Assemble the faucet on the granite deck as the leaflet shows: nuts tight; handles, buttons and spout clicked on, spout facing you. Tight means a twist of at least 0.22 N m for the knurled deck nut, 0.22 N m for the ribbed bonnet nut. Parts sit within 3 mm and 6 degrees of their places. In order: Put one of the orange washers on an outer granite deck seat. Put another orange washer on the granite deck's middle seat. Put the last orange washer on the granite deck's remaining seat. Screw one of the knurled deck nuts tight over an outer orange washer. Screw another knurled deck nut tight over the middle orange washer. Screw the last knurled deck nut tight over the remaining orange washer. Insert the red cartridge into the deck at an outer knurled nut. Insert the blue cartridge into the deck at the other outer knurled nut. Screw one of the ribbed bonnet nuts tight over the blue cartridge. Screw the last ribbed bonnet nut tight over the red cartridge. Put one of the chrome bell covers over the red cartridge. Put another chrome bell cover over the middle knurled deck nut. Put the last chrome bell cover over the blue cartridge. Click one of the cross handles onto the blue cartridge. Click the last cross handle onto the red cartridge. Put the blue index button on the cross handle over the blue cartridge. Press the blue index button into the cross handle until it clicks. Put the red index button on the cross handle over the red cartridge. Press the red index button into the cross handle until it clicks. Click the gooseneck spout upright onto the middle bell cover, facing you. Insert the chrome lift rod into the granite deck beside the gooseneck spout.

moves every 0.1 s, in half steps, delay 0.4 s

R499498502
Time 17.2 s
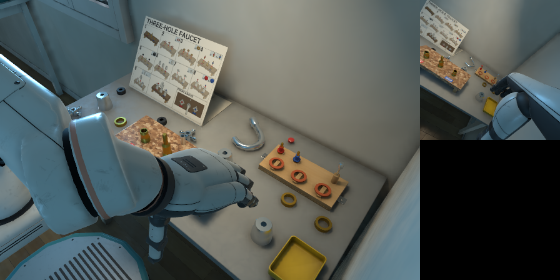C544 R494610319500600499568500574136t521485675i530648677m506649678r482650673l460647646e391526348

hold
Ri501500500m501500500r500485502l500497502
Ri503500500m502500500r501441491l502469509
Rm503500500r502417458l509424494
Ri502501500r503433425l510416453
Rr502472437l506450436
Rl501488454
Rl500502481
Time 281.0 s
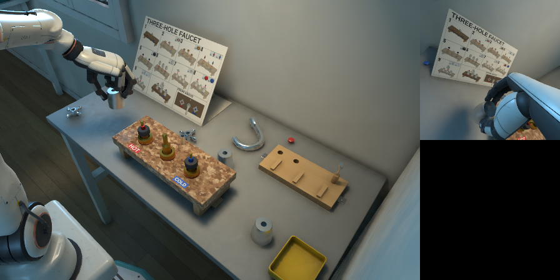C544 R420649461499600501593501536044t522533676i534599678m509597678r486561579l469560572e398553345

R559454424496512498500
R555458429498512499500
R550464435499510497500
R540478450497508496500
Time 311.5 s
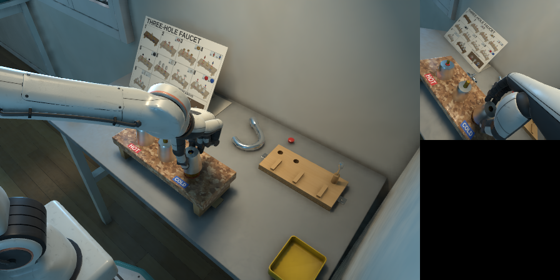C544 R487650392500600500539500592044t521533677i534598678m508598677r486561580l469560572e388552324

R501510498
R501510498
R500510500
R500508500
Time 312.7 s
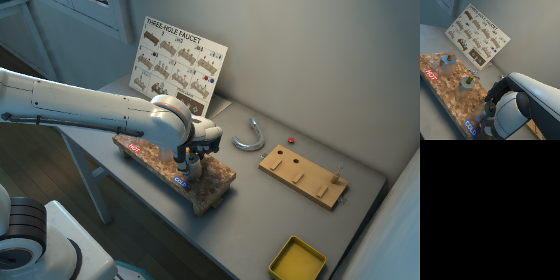C544 R487656392500600500539500592044t521533677i534598678m508598677r486561580l469560572e391552325

R501498498500498500500t500499500i500501500m500501500
Rt500498500i500502500m500502500
R500500500t500498500i500502500m500502500
Rt500496500i500505500m500504500r500499502l500499502
Rt500497500m500504500r500498506l500500504
Rr500499504l500498505
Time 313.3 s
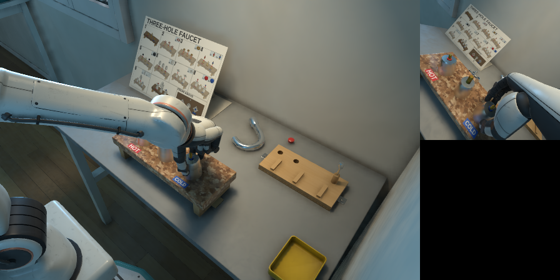C544 R487656392500600500538500592048t521531677i534600678m508600678r486561580l469560572e391552325

Rm500502500r500498509l501497508
R501500498
Rr500499506l501498504
R500500500r500500503l501500502
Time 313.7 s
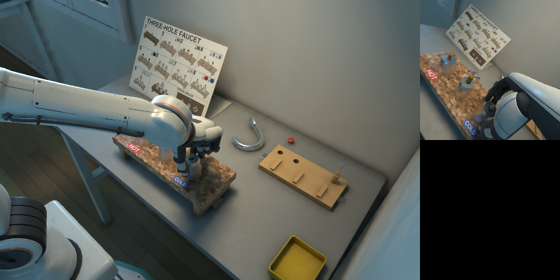C544 R487656392500600500538500592056t521527677i534605678m508604678r486559584l468559576e391552325

Rl501500502
R498488499
R499468497
R501450498t500503500i500498500m500499500
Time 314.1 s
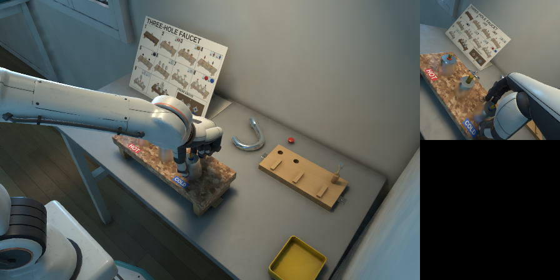C544 R487656392500600500538500592057t521527677i534606678m509606678r486558592l469555583e391552325

R500438500500496500500t501508499i499495499m500497499r500500498l500500499
R498442508500492500500t500503500i500498500m500499500r500499500l501500500
R497458521500492500500t500499500m500499500l500500501
R493480546499490502500l500500501
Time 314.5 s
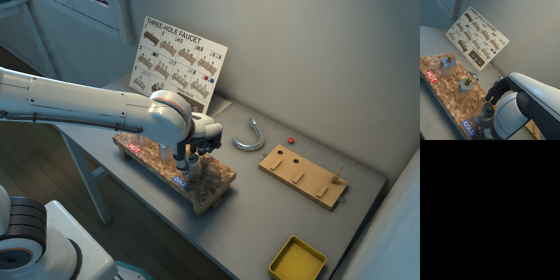C544 R487652392500600500538500592057t521527677i534606678m509606678r486558593l470556584e390552325

R491492573499486502500r500500501
R490502593500482500500
R487508603502480501500
R487512605502480501500
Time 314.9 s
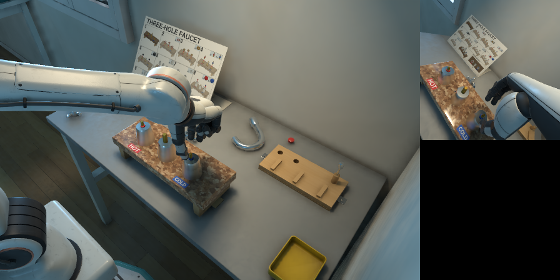C544 R487641395501600500534500594052t521530677i534603678m508604678r486557593l470556585e387552324

R487516603503482499500
R486520602504482500500
R487526600504482500500
R488538597504482500500
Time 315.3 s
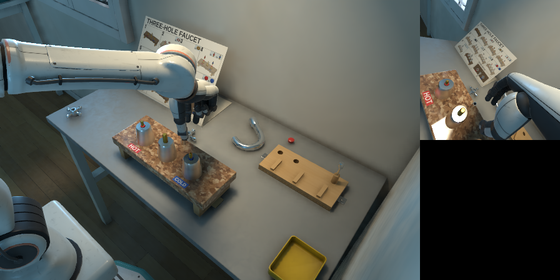C544 R484642416500600499520502598052t521529677i534603678m508603678r486557594l470556585e398551327

R488552588504482500500
R492566567504482500500
R494576539504482500500
R498582517505484498500
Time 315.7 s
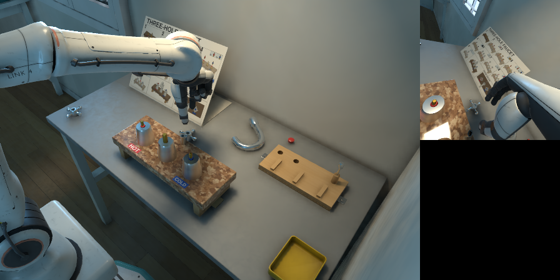C544 R481647438500600498506502600052t521529677i534603678m508603678r486557594l470556585e410552338

R498578504504486500500
R499566497504490500500
R500546496503494499500
R502524496
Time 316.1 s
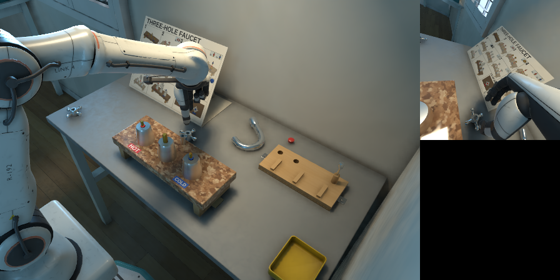C544 R480663451500600498492502600052t521529677i534603678m508603678r486557594l470556585e421557350

R501512498
R499504497502500501500
hold
hold
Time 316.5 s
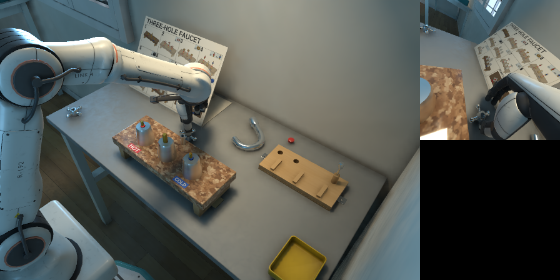C544 R480675451500600499485501599052t521529677i534603678m508603678r486557594l470556585e426560355

R500498500
hold
hold
hold
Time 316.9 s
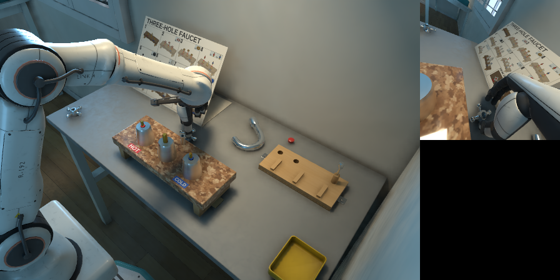C544 R480677451500600500485500599052t521529677i534603678m508603678r486557594l470556585e427560356

hold
hold
R500496496
hold
R499496497
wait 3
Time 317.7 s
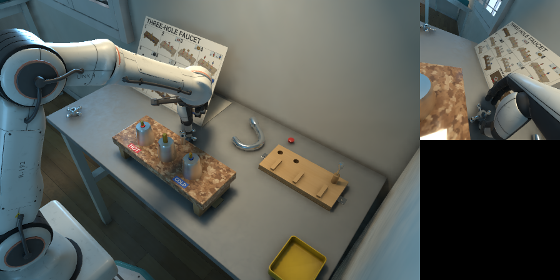C544 R480676451500600500485500599052t521529677i534603678m508603678r486557594l470556585e427560356

R499502497
R497508496
R496512498
R498510499
R501510498
R499510497
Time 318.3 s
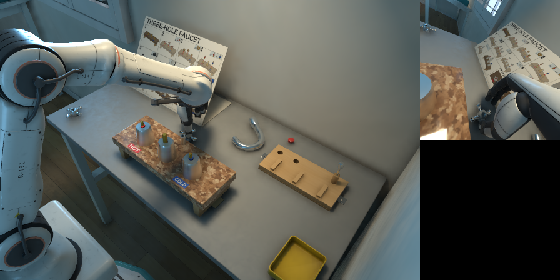C544 R480677451500600500485500599052t521529677i534603678m508603678r486557594l470556585e427560356

R499510497
R499508497
R499510497
R498510499
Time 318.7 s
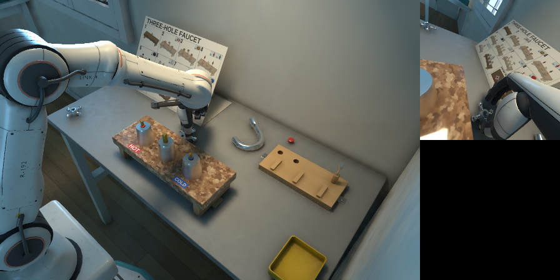C544 R480679451500600500485500599052t521529677i534603678m508603678r486557594l470556585e428561356

R498510499
R501508498
R501506498
hold
